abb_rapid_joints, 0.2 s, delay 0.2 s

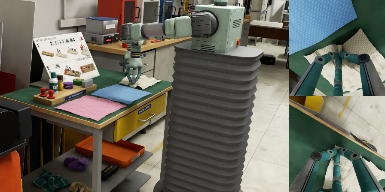R joints 72 21 -83 51 -132 95 1, 631 -215 823, 0 0 -100, -100 0 0, 0, tips 0 -8 146, 7 3 146, -6 3 147. L joints 79 4 -104 76 -124 88 49, 502 -35 826, 0 0 -100, 100 0 0, 3, tips 0 18 144, 5 2 145, -5 3 144. Torso joints 402. Base. Camera -467 1701 1382, 44 -85 -31, -88 -47 6
T_ROB_R: MoveAbsJ [71.8,21.5,-82.9,50.7,-132.0,95.1,0.7], vmax, fine, tool0;
T_ROB_R: g_MoveTo 0.0;
T_ROB_R: Set_thumb [0.0,-8.4,145.9];
T_ROB_R: Set_index [6.6,2.9,146.4];
T_ROB_R: Set_middle [-6.1,3.1,146.7];
T_ROB_L: MoveAbsJ [78.8,4.0,-103.6,76.2,-123.6,87.6,48.9], vmax, fine, tool0;
T_ROB_L: g_MoveTo 3.4;
T_ROB_L: Set_thumb [0.0,17.9,144.4];
T_ROB_L: Set_index [5.0,1.9,145.3];
T_ROB_L: Set_middle [-4.7,3.2,144.4];
Set_torso [402.1];
Set_base [0.0,0.0,0.0];

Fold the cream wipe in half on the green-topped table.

T_ROB_R: MoveAbsJ [71.2,29.3,-83.7,70.0,-134.5,97.9,10.9], vmax, fine, tool0;
T_ROB_R: g_MoveTo 11.8;
T_ROB_R: Set_thumb [0.0,-13.5,147.0];
T_ROB_R: Set_index [11.6,6.7,146.4];
T_ROB_R: Set_middle [-12.0,7.0,146.7];
T_ROB_L: MoveAbsJ [78.8,4.0,-103.6,76.3,-123.6,87.6,49.0], vmax, fine, tool0;
T_ROB_L: g_MoveTo 15.1;
T_ROB_L: Set_thumb [0.0,4.1,137.3];
T_ROB_L: Set_index [-19.2,11.1,127.6];
T_ROB_L: Set_middle [17.9,10.4,128.9];
Set_base [-0.1,-0.2,0.0];
